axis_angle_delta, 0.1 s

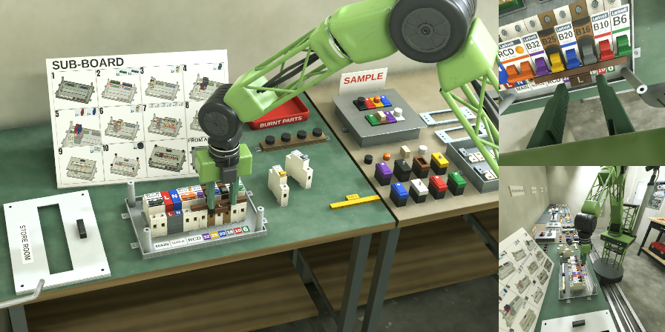R 860 151 79, 0 0 -100, -62 -78 0, 39. Base. Camera 176 1213 1165, 40 -68 -61, -84 -54 5

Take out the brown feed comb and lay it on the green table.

position: 0.0 0.0 -1.0
base: 0.0 0.0 0.0
